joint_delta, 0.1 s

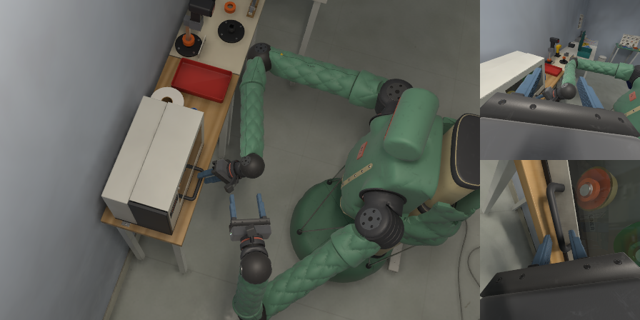R joints 79 17 -82 119 -150 93 2, 698 173 36, 78 19 -60, 61 -3 79, 34. L joints 47 37 19 128 -70 88 -7, 533 327 381, 33 -93 -14, -94 -32 -13, 70. Torso joints 470. Base. Camera 538 778 1768, 3 -38 -93, -97 -22 6

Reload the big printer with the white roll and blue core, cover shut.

R495502495485492482494500 B500500500
